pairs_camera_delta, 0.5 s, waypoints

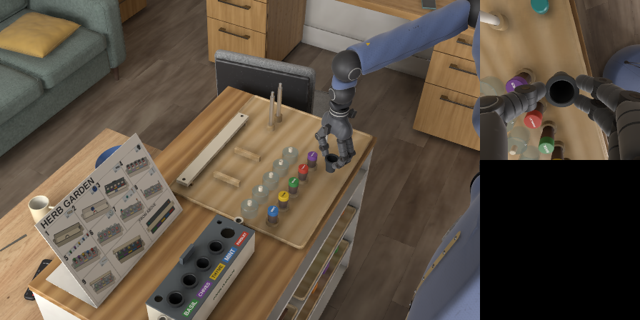R 302 -11 1919, -1 73 68, 62 54 -57, 38, tips 0 -30 176, 15 30 178, -15 31 178. Base. Camera 1407, 0 -73 -68

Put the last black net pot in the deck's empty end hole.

position x=-134 y=+52 z=-119 rotation rx=-0.1 ry=-0.2 rz=-1.1 grip=-15 thumb thumb_x=+0 thumb_y=+9 thumb_z=-2 index index_x=+0 index_y=-7 index_z=-1 middle middle_x=+0 middle_y=-8 middle_z=-2 | base forward=+0 left=+0 turn_left=+0.0
